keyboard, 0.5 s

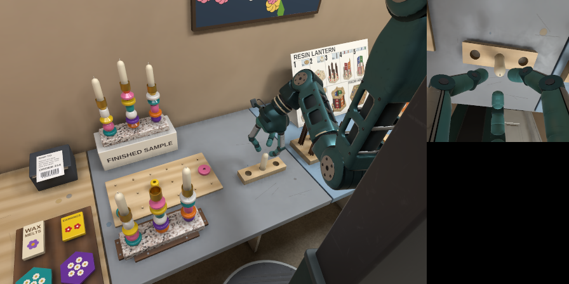R 190 605 632, 0 100 -1, 100 0 6, 33, tips 0 -24 153, 21 12 152, -21 12 153. Base. Camera 730, 2 68 73, 100 -3 0

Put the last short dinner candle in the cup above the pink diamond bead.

> d2 f7 w3
